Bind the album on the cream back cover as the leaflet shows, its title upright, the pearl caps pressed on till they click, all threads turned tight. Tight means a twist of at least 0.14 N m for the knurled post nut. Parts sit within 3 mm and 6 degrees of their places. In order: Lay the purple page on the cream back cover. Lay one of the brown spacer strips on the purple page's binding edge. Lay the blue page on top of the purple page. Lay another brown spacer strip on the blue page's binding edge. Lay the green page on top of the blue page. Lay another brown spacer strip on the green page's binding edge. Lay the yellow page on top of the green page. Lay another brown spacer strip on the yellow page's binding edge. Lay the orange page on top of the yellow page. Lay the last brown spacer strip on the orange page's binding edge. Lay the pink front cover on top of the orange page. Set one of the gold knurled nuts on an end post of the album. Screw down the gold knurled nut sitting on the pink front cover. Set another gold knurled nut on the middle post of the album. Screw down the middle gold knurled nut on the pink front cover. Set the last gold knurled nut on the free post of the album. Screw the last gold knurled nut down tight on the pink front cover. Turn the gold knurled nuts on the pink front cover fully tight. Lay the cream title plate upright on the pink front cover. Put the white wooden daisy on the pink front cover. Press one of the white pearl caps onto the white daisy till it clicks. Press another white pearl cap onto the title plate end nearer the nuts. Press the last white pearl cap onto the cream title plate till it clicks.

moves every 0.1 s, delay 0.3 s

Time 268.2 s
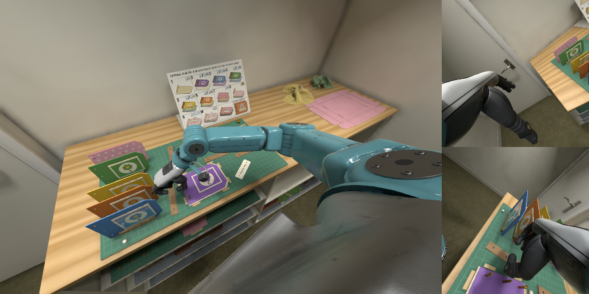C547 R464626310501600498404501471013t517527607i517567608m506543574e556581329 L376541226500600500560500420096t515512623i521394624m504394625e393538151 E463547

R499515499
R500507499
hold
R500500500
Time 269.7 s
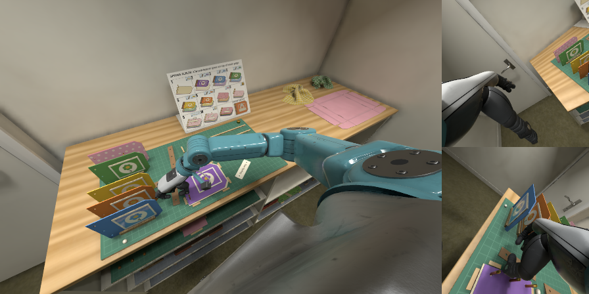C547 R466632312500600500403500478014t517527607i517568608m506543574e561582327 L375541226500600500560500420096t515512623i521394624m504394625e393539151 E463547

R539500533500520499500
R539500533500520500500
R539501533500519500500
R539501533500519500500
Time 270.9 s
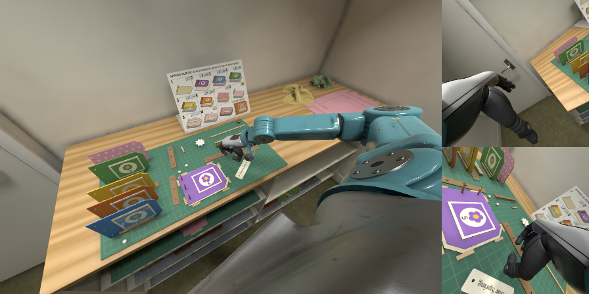C547 R516630354500600499421500562014t517527607i517568608m506543574e602560319 L375541226500600500560500420096t515512623i521394624m504394625e393539151 E463547

R531512527500517500500
R521517518500513499500
R511518509501508499500
R504512503501504499500
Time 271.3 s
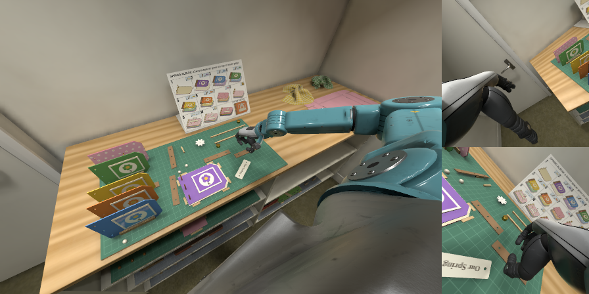C547 R532631368499600499442500581014t517527607i517568608m506543574e605554317 L375541226500600500560500420096t515512623i521394624m504394625e393539151 E463547

hold
R500500500500500500500
R500500500
hold
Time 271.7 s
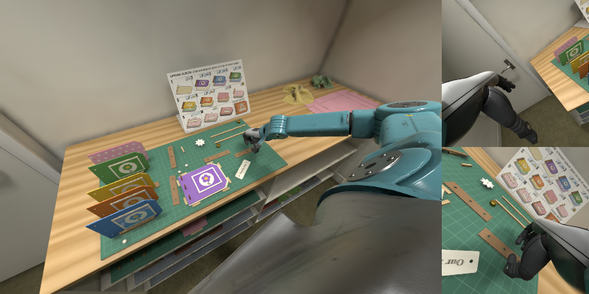C547 R539638373500600500453500589014t517527607i517568608m506543574e605557317 L375541226500600500560500420096t515512623i521394624m504394625e393539150 E463547

hold
hold
R500507499
R500515499e496506502
R500516499
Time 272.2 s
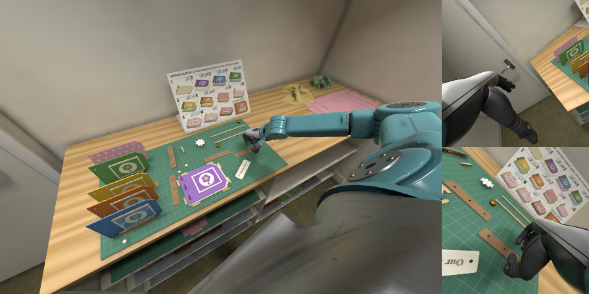C547 R539638374500600500454500589014t517527607i517568608m506543574e605557317 L375541226500600500560500420096t515512623i521394624m504394625e393539151 E463547

R500510500
R500505500
hold
R500501500
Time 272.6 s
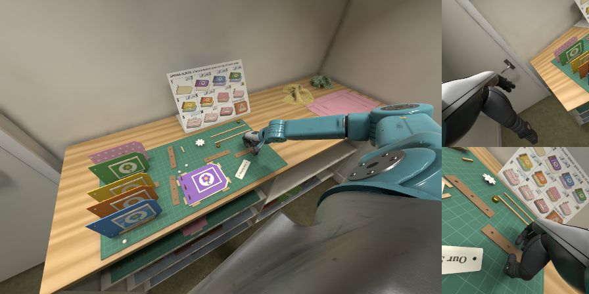C547 R539643373500600500453500588014t517527607i517568608m506543574e604559317 L375541226500600500560500420096t515512623i521394624m504394625e393539150 E463547

hold
hold
hold
hold
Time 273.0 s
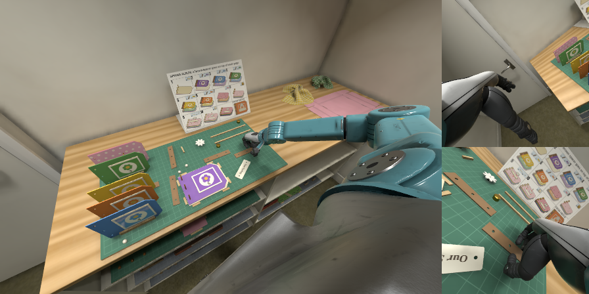C547 R539644373500600500454500589014t517527607i517567607m506543574e603560317 L375541226500600500560500420096t515512623i521394624m504394625e393539151 E463547

Rt501499500
Rt501499499
Ri500501501
hold
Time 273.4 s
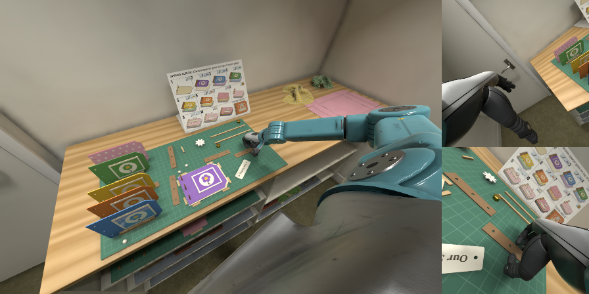C547 R539644373500600500454500589014t517527607i517567607m506543574e603560317 L375541226500600500560500420096t515512623i521394624m504394625e393539151 E463547

Ri499501501
Rt500501501i500499501
Rt500504501i500495501
Rt500505500
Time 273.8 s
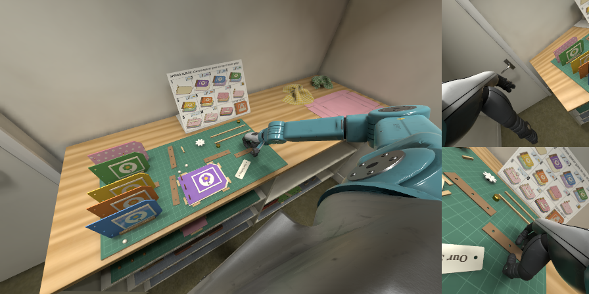C547 R539644373500600500454500589015t518526606i517567607m506543574e603560317 L375541226500600500560500420096t515512623i521394624m504394625e393539151 E463547

Rt500504500i501495500
Rt500503500i501494500
Rt500500499i501497498
Rt500504497i501494496m500500497
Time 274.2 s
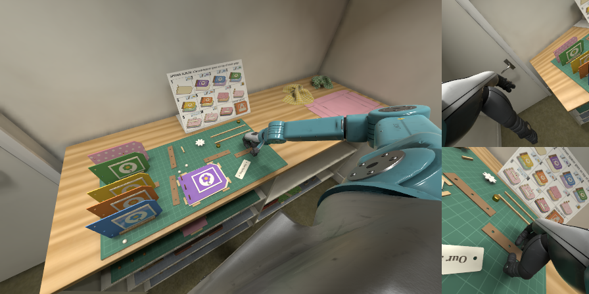C547 R539643374500600500454500589010t518529607i517565608m506543574e603560317 L375541226500600500560500420096t515512623i521394624m504394625e393539151 E463547

Rt500508496i501491495
Rm500500497
R500498500m500500497
R500493500m500500497
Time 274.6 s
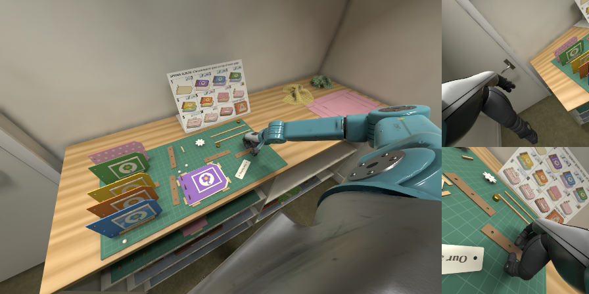C547 R539644373500600500454500589010t518529606i518564608m506543573e603560317 L375541226500600500560500420096t515512623i521394624m504394625e393539151 E463547

R500487500m500500497
R500484500
R491481494500494500500m500500497
R480477487500487500500
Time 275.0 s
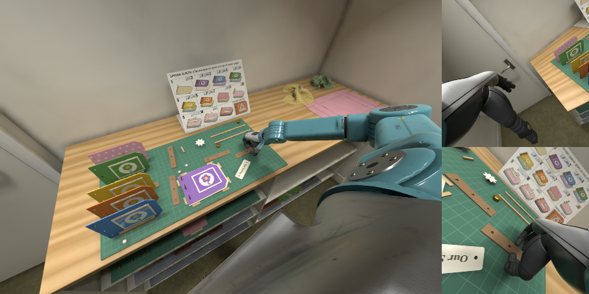C547 R539642373500600499453501588009t517529607i518564608m506543569e604559317 L375541226500600500560500420096t515512623i521394624m504394625e393539150 E463547

R470476480500481501500t501508496m500500497
R464478475499476501500
R460483472499473500500
R458490471499471500500m500501499
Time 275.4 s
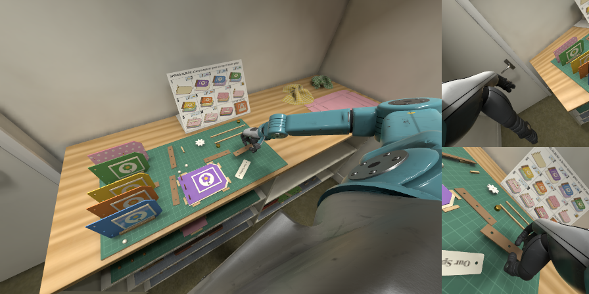C547 R535634371500600500446500584009t518529607i518564608m506543566e605555317 L375541226500600500560500420096t515512623i521394624m504394625e393539150 E463547

R457496470499469501500
R456499470499469501500
R456500470499469500500
R456500470499469500500
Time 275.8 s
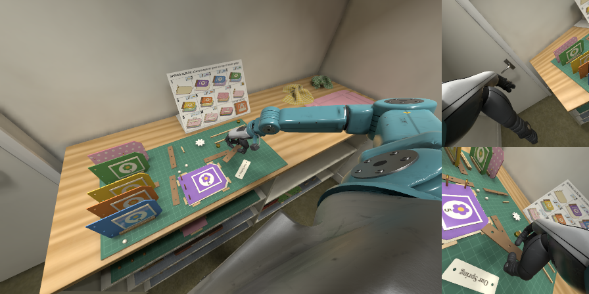C547 R518627359500600499418501557010t518529607i518564608m506544564e602557319 L375541226500600500560500420096t515512623i521394624m504394625e393539151 E463547

R456500470499469501500
R457500471499469501500
R459502472500472500500
R461504474500475500500
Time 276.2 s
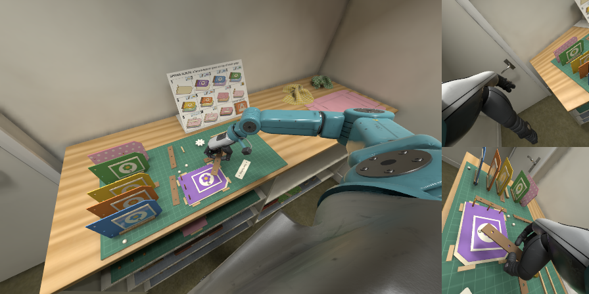C547 R499627346500600497401501515010t518529607i518564608m506544563e591567324 L375541226500600500560500420096t515512623i521394624m504394625e393539151 E463547

R469506479500482500500e465510506
R478506484500488500500
R483505488500491500500
R485505489499492500500
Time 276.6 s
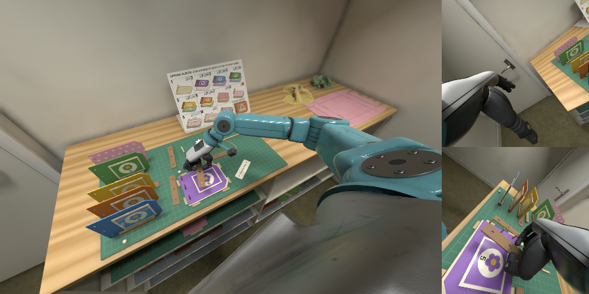C547 R482628334501600497404500473010t518529607i518564608m506544563e573575329 L375541226500600500560500420096t515512623i521394624m504394625e393539151 E463547

R485505490500493500500
R486505491500494500500
R490504494500496500500
R496502497
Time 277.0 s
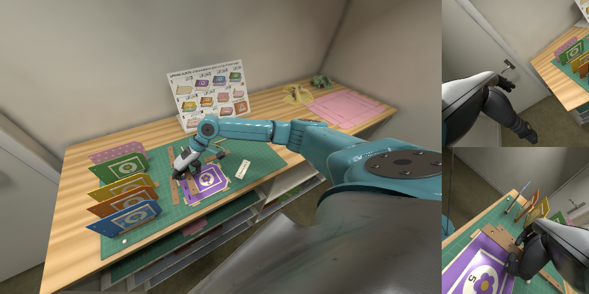C547 R473630328502600496409500458010t518529607i518564608m506544563e563578330 L375541226500600500560500420096t515512623i521394624m504394625e393539151 E463547

hold
hold
hold
R499502500500500499500
